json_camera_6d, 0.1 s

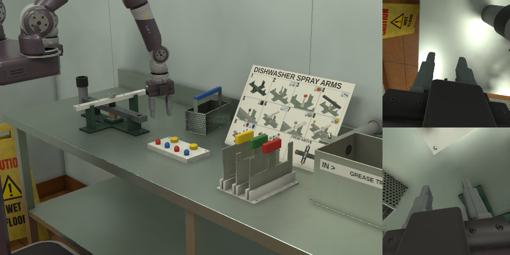R -112 -53 2081, 2 94 33, -93 14 -35, 52. L -604 -248 2504, 3 95 32, 68 22 -70, 38. Base. Camera 1494, -2 -95 -32
{"right": {"position": [-0.112, -0.053, 2.081], "rotation": [0.378, 0.303, -0.875, -0.926, 0.140, -0.352], "gripper": 0.052}, "left": {"position": [-0.604, -0.248, 2.504], "rotation": [0.731, -0.239, 0.639, 0.682, 0.218, -0.698], "gripper": 0.038}, "base": [0.000, 0.000, 0.000]}

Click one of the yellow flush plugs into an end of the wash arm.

{"right": {"position": [-0.086, -0.026, 2.042], "rotation": [0.418, 0.285, -0.863, -0.908, 0.155, -0.389], "gripper": 0.052}, "left": {"position": [-0.604, -0.248, 2.504], "rotation": [0.731, -0.239, 0.639, 0.682, 0.217, -0.698], "gripper": 0.038}, "base": [0.000, 0.000, 0.000]}
